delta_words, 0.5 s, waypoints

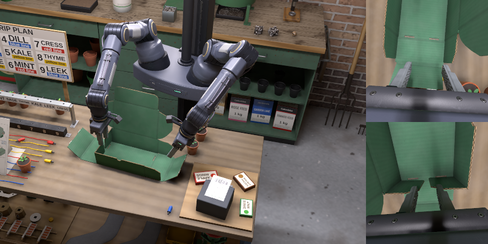R -301 1256 1346, 1 100 2, -31 2 -95, 37. L 2 1235 1271, -41 90 13, 30 0 95, 60. Base. Camera 2160, 2 65 76, 100 -4 0

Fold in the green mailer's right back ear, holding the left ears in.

R right 3 down 13 near 1 tipnear 1 tipleft 1 close 4 L right 13 down 54 away 36 tipaway 0 B500500500
